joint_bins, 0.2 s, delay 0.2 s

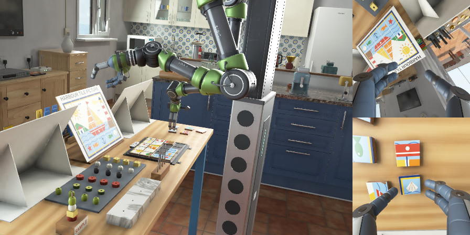R joints 15 -8 85 -39 -60 -106, 395 -368 38, 0 2 -100, -26 97 2, 54, tips 0 -36 145, 12 35 146, -12 35 146. L joints -3 -35 141 -51 -45 -89, 433 263 366, 75 -3 -66, 39 82 42, 53, tips 0 36 145, 12 -35 147, -12 -34 146. Torso joints 813. Base. Camera -377 1320 588, 40 -88 -26, -90 -43 9

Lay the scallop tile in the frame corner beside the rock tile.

128 129 125 127 130 129 109 128 128 128 128 128 128 128 128 128 128 128 128 128 128 128 109 128 128 128 128 128 128 128 128 128 128 128 128 128
